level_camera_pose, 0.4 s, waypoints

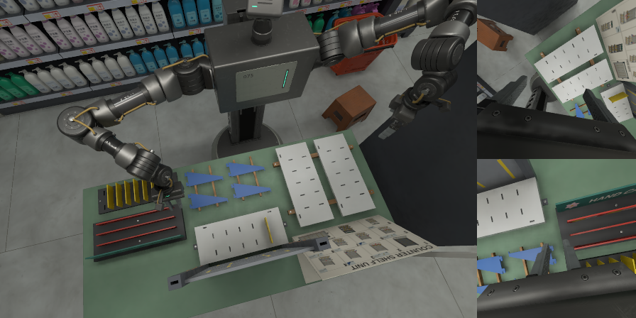R -261 964 170, 9 93 -36, -97 0 -23, 26. L 517 731 417, 0 100 0, -52 0 -85, 110. Base. Camera 1109, -1 93 36, 100 1 0
R435741292509593464403500477026 L629683354500600500448500415110 B500500500

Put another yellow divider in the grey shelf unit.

R398744300509593464403500477026
